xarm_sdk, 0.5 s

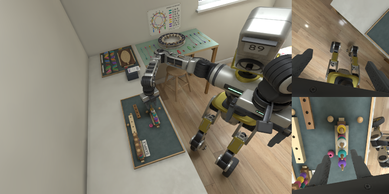R 357 -373 158, 1 0 -100, -97 25 -1, 42. L 382 130 467, 0 0 -100, 0 -100 0, 110. Base. Camera 719 132 891, -38 -58 -72, -73 66 -15
right.set_servo_cartesian([357.4, -372.9, 158.0, -179.7, 0.1, -104.8])
right.set_gripper_position(326)
left.set_servo_cartesian([381.6, 130.2, 466.6, 180.0, -0.1, 0.0])
left.set_gripper_position(850)
base.move(0.0, 0.0, 0.0)

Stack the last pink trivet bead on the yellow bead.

right.set_servo_cartesian([388.4, -356.3, 173.6, -180.1, 0.0, -70.7])
left.set_servo_cartesian([381.8, 130.1, 466.5, 180.0, 0.0, 0.0])
base.move(-0.2, 0.0, 0.0)
